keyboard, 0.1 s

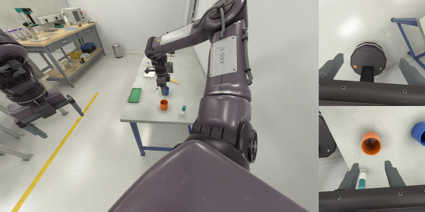R 34 441 550, 17 99 -3, 20 0 98, 50. L -346 322 217, 0 100 0, 65 0 76, 110. Camera 606, 0 73 68, 100 0 0

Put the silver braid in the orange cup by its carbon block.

esc
